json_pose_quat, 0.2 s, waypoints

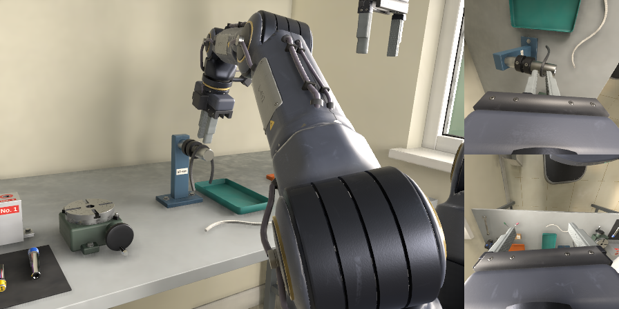R 336 -295 1229, 0 0 -100, 0 100 0, 110. L 659 -112 1010, 31 -4 -95, -94 12 -31, 17. Camera -94 481 1192, 72 -65 -23, -66 -75 5
{"right": {"position": [0.336, -0.295, 1.229], "rotation": [0.001, 0.000, -1.000, -0.001], "gripper": 0.110}, "left": {"position": [0.659, -0.112, 1.010], "rotation": [0.104, -0.654, 0.741, -0.116], "gripper": 0.017}}

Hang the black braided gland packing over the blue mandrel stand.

{"right": {"position": [0.335, -0.294, 1.229], "rotation": [0.001, 0.000, -1.000, 0.000]}, "left": {"position": [0.623, -0.107, 1.040], "rotation": [0.103, -0.653, 0.741, -0.118]}}
